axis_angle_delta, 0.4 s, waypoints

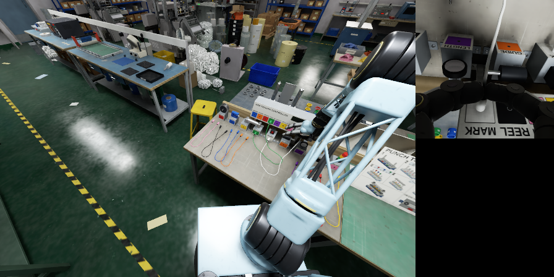R 612 -472 183, 26 -11 -96, 54 84 5, 0, tips 0 -13 158, 30 105 171, 0 9 160, -30 105 171. Base. Camera 17 200 901, 65 -3 -76, -5 -100 0

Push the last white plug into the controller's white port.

position: -0.2 0.2 0.3; rotation: -0.55 0.01 0.84 0.1; gripper: 1.5; thumb: 0.0 -0.7 0.0; index: 0.0 1.9 -1.4; middle: 0.0 1.0 0.0; ring: 0.0 2.0 -1.4
base: 0.0 0.0 0.0
